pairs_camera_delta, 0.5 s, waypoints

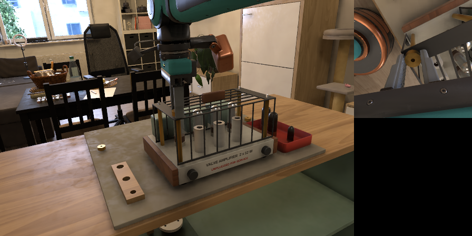R 1 -18 585, 6 94 35, -22 -33 92, 26. Camera 399, -6 -94 -35

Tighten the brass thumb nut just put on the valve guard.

position x=+0 y=+0 z=+0 rotation rx=+3.9 ry=+62.9 rz=+23.2 grip=-14
